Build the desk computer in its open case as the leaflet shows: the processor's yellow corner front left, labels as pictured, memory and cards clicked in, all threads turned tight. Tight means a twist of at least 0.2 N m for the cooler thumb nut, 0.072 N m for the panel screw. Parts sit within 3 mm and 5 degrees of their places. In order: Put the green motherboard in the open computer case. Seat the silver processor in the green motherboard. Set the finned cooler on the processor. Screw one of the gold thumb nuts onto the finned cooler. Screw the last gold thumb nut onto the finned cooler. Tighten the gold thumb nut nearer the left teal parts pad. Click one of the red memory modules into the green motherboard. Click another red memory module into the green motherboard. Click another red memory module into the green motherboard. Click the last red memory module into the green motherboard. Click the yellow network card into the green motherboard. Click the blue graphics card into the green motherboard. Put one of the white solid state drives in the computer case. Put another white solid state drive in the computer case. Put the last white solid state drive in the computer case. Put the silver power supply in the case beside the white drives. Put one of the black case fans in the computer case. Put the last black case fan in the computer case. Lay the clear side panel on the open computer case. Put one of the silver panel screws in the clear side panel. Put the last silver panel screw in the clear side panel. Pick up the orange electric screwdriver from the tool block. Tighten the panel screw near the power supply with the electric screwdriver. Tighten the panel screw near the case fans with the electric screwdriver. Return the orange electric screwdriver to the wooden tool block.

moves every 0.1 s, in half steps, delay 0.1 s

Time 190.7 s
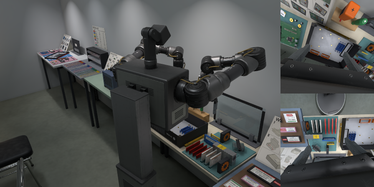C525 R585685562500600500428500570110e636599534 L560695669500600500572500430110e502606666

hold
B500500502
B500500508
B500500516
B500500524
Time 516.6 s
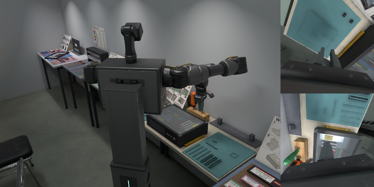C525 R590713614500600500447500415000e632621578 L492734701499600500583501444020e446639671

R502490605500452500540 L399474454498506499500
R503488622500444500540 L384470444498506499500
R505488629500440500540e455482585 L379468441498506499500e354472513
R507488630501438498540e448480588 L378466438500506500500e364470503
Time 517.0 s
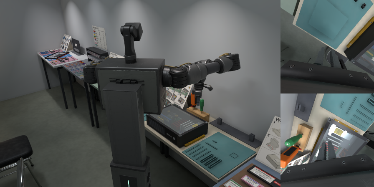C525 R591711634500600500477499403015e627620589 L473729692500600501581500442020e424636675

R509488631503438499540e441482588 L376466437499506502500e366472492
R508490628503440499539e435486587 L379468436497506501500e374476483
R508490628501440498500 L378468438497506501500e380464475
R507488630501440498500 L377468439497506501500e382454467
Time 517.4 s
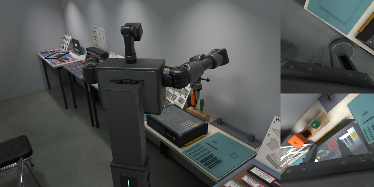C525 R592709664500600499525499403075e611616611 L446722678500600501578501438020e391628672

R508488625503444499500 L375468438497506501500e379462455
R507490601503454499500 L376468437497506501500e375472443
R505494568501468498500 L382470438499506502500e382480436
R502496533501484498500 L406476449499506502500
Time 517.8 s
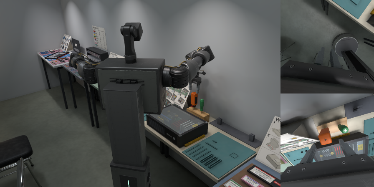C525 R593707684499600499555500416075e593616626 L421715666500600501575500434020e366622661

L435482464
R504502501 L466490482
hold
hold
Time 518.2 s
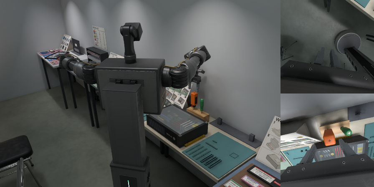C525 R593707686500600500557500418075e592616628 L412713661500600500574500433020e357621655

hold
hold
L499500497
hold
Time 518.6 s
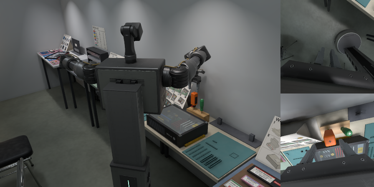C525 R593707686500600500557500418075e592616627 L412713661500600500574500433020e357621655

R502498497
hold
hold
hold
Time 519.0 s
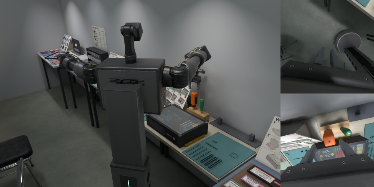C525 R594707685500600500557500418075e592616627 L412713661500600500574500433020e357621655

R504510493
R509526489
R509550489
R505568496
R503576499
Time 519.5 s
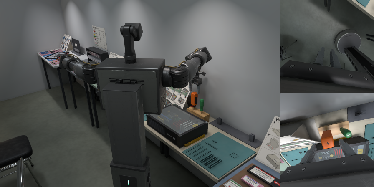C525 R595713684500600500557500418075e593622627 L412713661500600500574500433020e357621655

R499572502
R497556501
R500540500
R500524500
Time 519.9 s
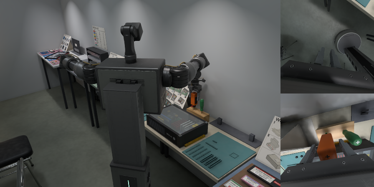C525 R595726684500600500557500418075e590629628 L412713661500600500574500433020e357621655

R501514498
R501508498
hold
hold
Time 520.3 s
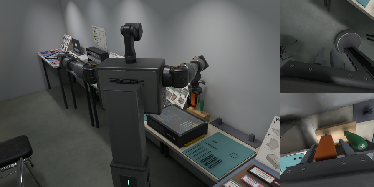C525 R595730684500600500557500418075e589632628 L412713661500600500574500433020e357621655

R500498500500500500460
R500498500500500500460
R500498500500500500460
R500500500500500500460
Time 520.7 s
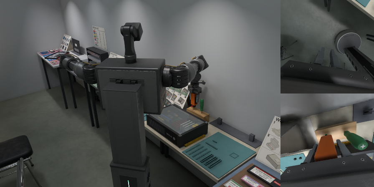C525 R595730684500600500557500418053e589632628 L412713661500600500574500433020e357621655

R500500500500500500460
R500500500500500500490
R500500500500500500490
R500500500500500500490
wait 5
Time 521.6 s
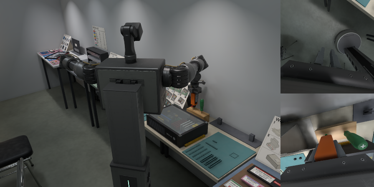C525 R595730684500600500557500418042e589632629 L412713661500600500574500433020e357621655

hold
hold
R502502501
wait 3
R500484500
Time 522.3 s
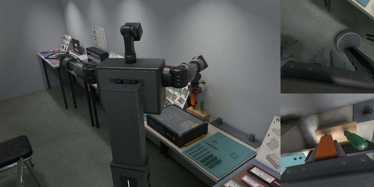C525 R595730684500600500557500418042e588633629 L412713661500600500574500433020e357621655

R500464500
R502430501
R500408500
R498392499
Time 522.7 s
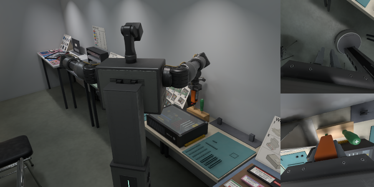C525 R595718684500600500557500418042e592624627 L413713661500600500574500433020e357621655

R498394499
R498416499
R500446500
R500472500
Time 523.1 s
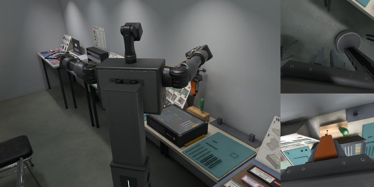C525 R595702684500600500557500418042e594613626 L412713661500600500574500433020e357621655

hold
hold
hold
R502478487500498500500
R504454472
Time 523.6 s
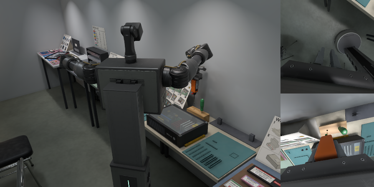C525 R595700684500600500557500418042e594612626 L412713661500600500574500433020e357621655

R506418451500494500500e550436450
R508398433500492500500e553414435
R512408414500490500500e559416422
R512444400500490500500e565444413
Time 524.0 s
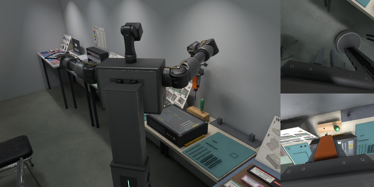C525 R597684674500600501560500420042e606597613 L413713661500600500574500433020e357621655

R514496385499488502500e575484409
R517536374499486502500e578512405
R518556368499484502500e573528405
R518560365499484502500e565534402
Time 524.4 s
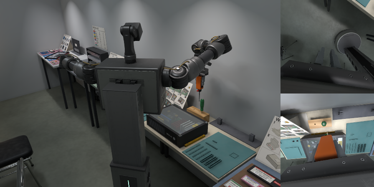C525 R599683654501600501566500425042e618595598 L412713661500600500574500433020e357621655

R516556369499486502500
R513552376497486501500
R511542401498488499500
R508528433500492500500
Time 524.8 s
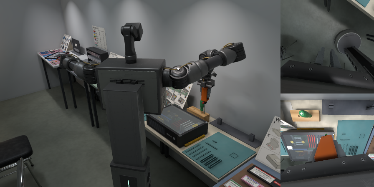C525 R603696627500600500574500433042e630603578 L413713661500600500574500433020e357621655

R503512466
hold
hold
R499498502
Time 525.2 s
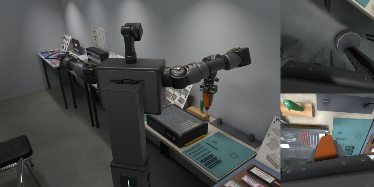C525 R604700618500600501576500435042e633607571 L413713661500600500574500433020e357621655

hold
R500502500
R500506500
R500510500
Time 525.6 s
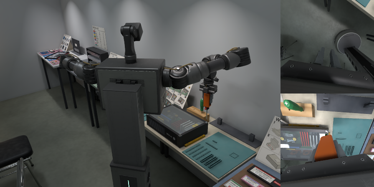C525 R604700619500600500576500435042e633607571 L412713661500600500574500433020e357621655

R499514502
R499514502
R500510500
R501506498
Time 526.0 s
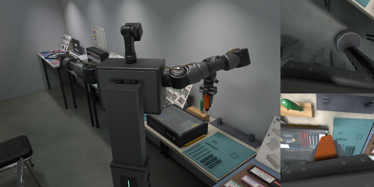C525 R604703619500600500576500435042e633608572 L412713661500600500574500433020e357621655

R500506500
R498506499
R500506500
R500508500
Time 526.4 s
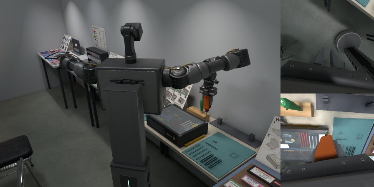C525 R604704619500600500576500435042e633609573 L412713661500600500574500433020e357621655

R502510501
hold
R502512501
hold
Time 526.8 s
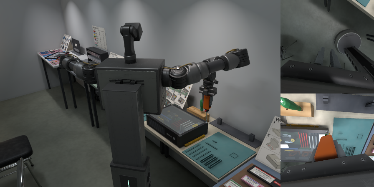C525 R604704619500600500576500435042e633609573 L412713660500600500574500433020e357621655

hold
R503514499
hold
R503516499
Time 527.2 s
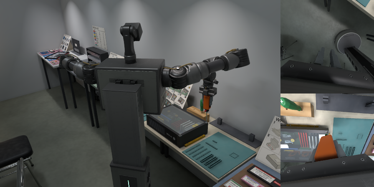C525 R604704619500600500576500435042e633609573 L412713660500600500574500433020e357621655

hold
R502516501
R502516501
R502518501
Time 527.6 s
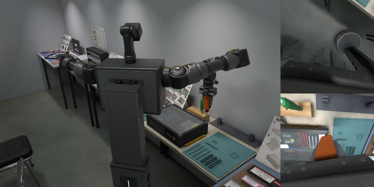C525 R604705619500600500576500435042e633609573 L412713660500600500574500433020e357621655

hold
hold
hold
R503516499
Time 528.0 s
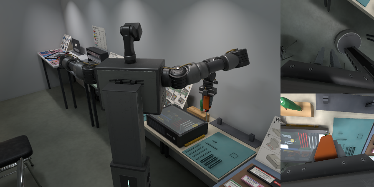C525 R604705619501600500576499435042e633609574 L412713660500600500574500433020e357621655

hold
hold
hold
hold
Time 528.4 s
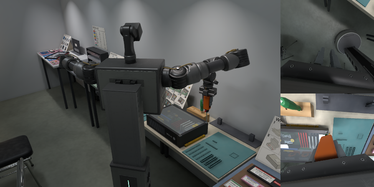C525 R604705619500600500576500435042e633610573 L412713660500600500574500433020e357621655

hold
hold
hold
hold
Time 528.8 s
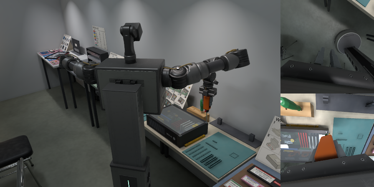C525 R604705619500600500576500435042e633610573 L412713660500600500574500433020e357621655

hold
hold
hold
hold
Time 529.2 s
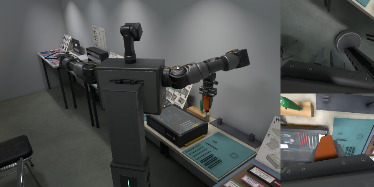C525 R604705619500600500577500436042e633610573 L412713660500600500574500433020e357621655

hold
hold
hold
hold
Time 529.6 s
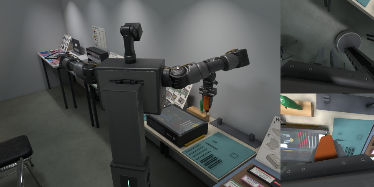C525 R604706619501600500578499437042e633610574 L412713661500600500574500433020e357621655

hold
hold
hold
R503506499502502501500
R503504499500500500500
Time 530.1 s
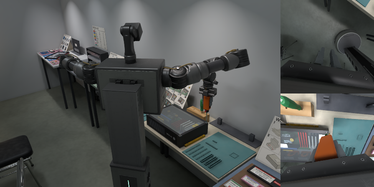C525 R604706619500600500577500437042e633610573 L412713660500600500574500433020e357621655

R500500500500498500500
R500500500500498500500
R500498500
R500494500
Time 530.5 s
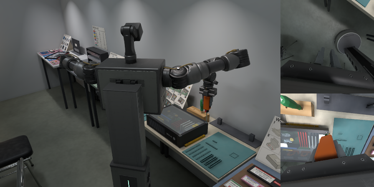C525 R604705619500600500578500438042e633610573 L412713661500600500574500433020e357621655

R500488500
R500480500
R498472499
R498472499
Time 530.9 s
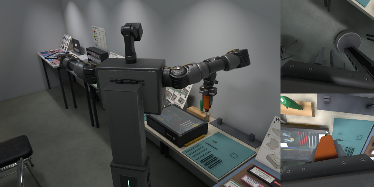C525 R604703619500600500578500438042e633608572 L413713661500600500574500433020e357621655

R498480499
hold
hold
hold
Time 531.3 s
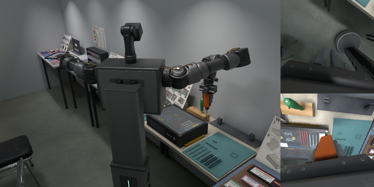C525 R604700619500600500578500438042e633607571 L412713661500600500574500433020e357621655

R487492506500496500500
R465486513500492500500
R424488531500484500500
R388494545500478500500
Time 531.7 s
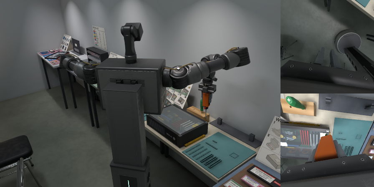C525 R601699620500600500580500440042e632606574 L413713661500600500574500433020e357621655

R364498556500474500500e434482631
R361500557500474500500e422482631
R361500554499472502500e411486626
R362500552501472503500e403494616
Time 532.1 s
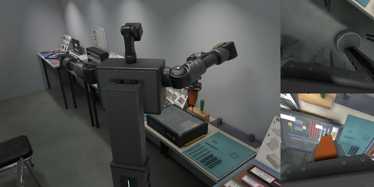C525 R576699630501600500589499454042e620603598 L412713661500600500574500433020e357621655

R362500552502472501500e393494609
R364500553500474500500
R365498554500474500500
R362498555500472500500
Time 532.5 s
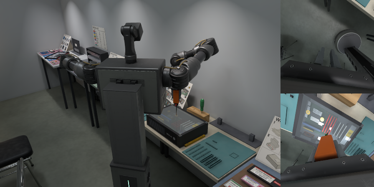C525 R549699641500600500596499472042e598602621 L413713661500600500574500433020e357621655

R361500554502472501500
R365500552502474501500e371502553
R366500553502474501500e366500543
R372498552502474501500e368502532
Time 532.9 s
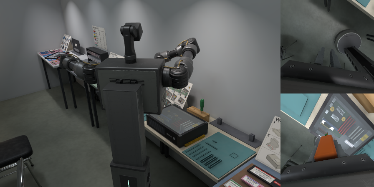C525 R517700653500600499600500493042e565603637 L412713661500600500574500433020e357621655

R396498541502480501500e393506520
R429498527502486501500e427502509
R466498516502492501500
hold
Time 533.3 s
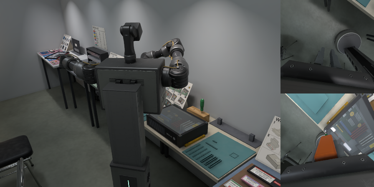C525 R497700661500600500600500507042e548604639 L412713661500600500574500433020e357621655

hold
hold
hold
R499504502
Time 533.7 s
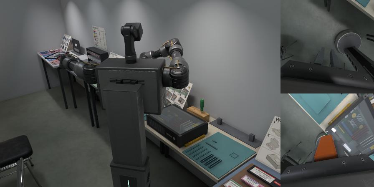C525 R497700661500600500600500507042e548604639 L413713661500600500574500433020e357621655

R499510504
R502514504
R503512502
R501510498
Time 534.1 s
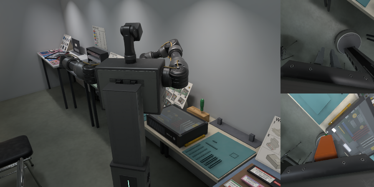C525 R497702662500600500600500507042e548606640 L412713661500600500574500433020e357621655

R499508497
R498508499
R500506500
R502506501
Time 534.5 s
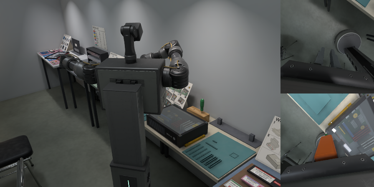C525 R497704662500600500600500507042e548608640 L412713661500600500574500433020e357621655

R502506501
R502508501
R500510500
hold
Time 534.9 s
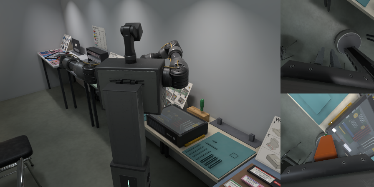C525 R497704662500600500600500507042e548608640 L412713660500600500574500433020e357621655

hold
R502512501
hold
R502514501
